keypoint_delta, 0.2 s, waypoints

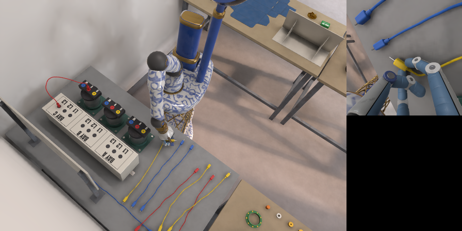R 106 1471 640, 34 94 -1, -94 34 3, 20, tips 0 28 100, 13 2 145, -11 1 142. Base. Camera 1488, 7 87 48, 100 -8 0

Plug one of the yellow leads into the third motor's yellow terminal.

R502448495489503518517494510t500500500i486499494m515498492 B500500500
